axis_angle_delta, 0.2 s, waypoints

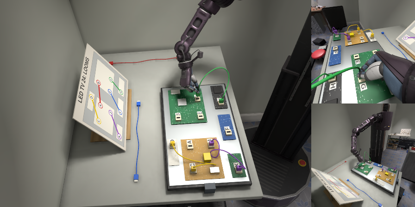R 273 -405 117, -20 59 -78, 97 2 -23, 0, tips 13 33 105, 14 44 106, 5 38 52, -8 36 47, -18 35 43. Base. Camera 1019 -71 1040, -50 -38 -78, -55 83 -6

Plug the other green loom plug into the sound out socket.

position: -0.1 -0.1 -0.3; rotation: 0.19 -0.19 -0.96 7.2; thumb: 0.2 2.1 -0.8; index: 0.4 -2.1 -0.9; middle: 0.0 -0.1 0.1; ring: 0.0 -0.1 0.0; little: 0.1 -0.1 0.1
base: 0.0 0.0 0.0
